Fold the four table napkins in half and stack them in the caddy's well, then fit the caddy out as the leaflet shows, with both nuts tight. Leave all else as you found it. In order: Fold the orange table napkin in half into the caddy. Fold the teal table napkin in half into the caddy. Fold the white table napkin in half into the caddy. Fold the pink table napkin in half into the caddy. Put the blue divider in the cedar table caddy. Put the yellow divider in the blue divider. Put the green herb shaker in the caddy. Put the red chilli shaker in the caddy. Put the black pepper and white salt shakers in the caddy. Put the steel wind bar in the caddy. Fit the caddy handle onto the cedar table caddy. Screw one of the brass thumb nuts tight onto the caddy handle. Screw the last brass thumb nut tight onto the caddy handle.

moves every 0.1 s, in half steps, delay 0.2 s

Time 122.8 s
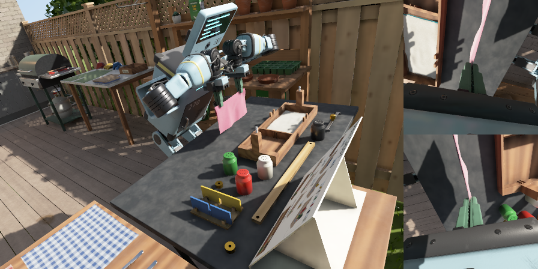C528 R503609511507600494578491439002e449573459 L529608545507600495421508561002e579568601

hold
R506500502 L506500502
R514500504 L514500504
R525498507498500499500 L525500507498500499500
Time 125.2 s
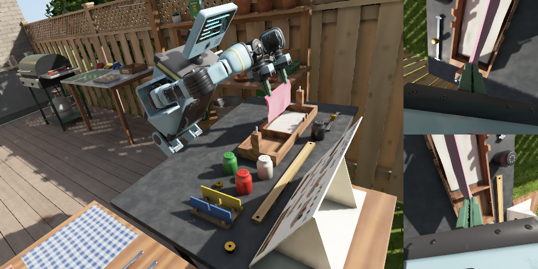C528 R563607514527594478573465442002e487569481 L589606547527594478427535559002e589575633

R554502463491500489500 L553502465491500487500
R552502460491500487500 L554504463491500487500
R552502460491500487500e509500511 L554504463491500487500
R553502458491500487500 L554504463491498487500
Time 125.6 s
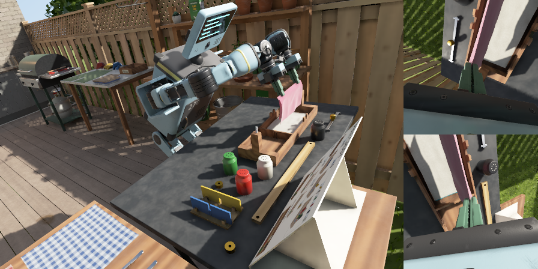C528 R573608508533591473571458444002e489570484 L600607541533590473429543557002e589577631

R550502460491500489500 L552502462491498487500
R545506465491500489500 L546506467492500490500
R540510467492502490500 L541512472494500492500
R529520477494500492500 L531520479494500492500
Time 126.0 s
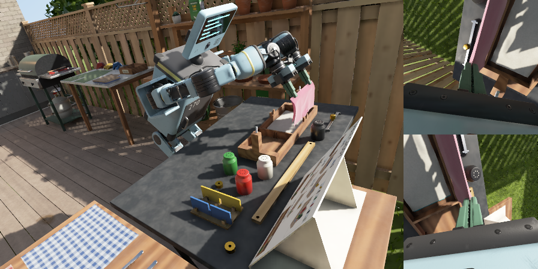C528 R584609500540586468567449447002e492571486 L611607533541585468433552553002e589579626

R517528484 L518528488
R506532491 L507534496
R501536496 L502536499
R496536499 L498538501
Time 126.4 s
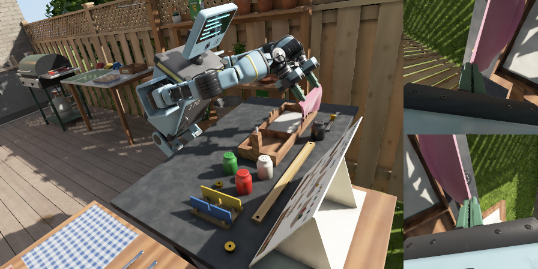C528 R591613495545582465565443449002e494575488 L617611528544582464436557551002e590582624

R494534500500502500500 L493536504
R488530505 L487530509
R482526512 L484526514
R477520515e487500486 L479520517
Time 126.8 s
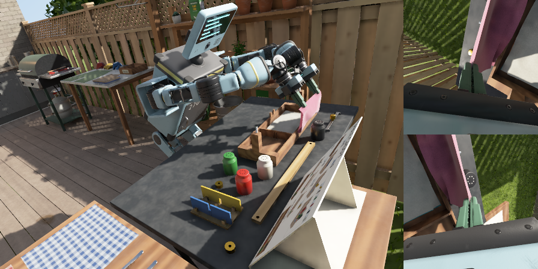C528 R591620495545582464564443449002e494579486 L617619528545582464436557551002e590586625

R475520516e491498489 L476518518e502504523
R475518516 L476518520e502502523
R475518516 L476518520e502504517
R474518518 L476520520e502508517
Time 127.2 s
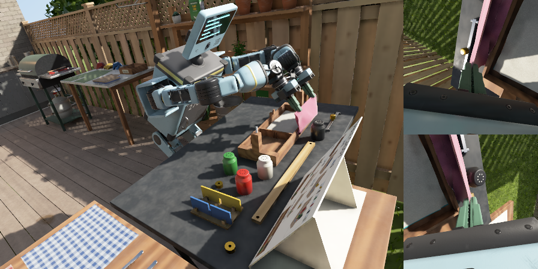C528 R586625499545582464564443449002e492580483 L613624532545582464436558551002e591588630

R475516516 L476518520e501506519
R475518516 L476518520e501508519
R474518518 L476518520e501508519
R474518518 L476518518e501506519
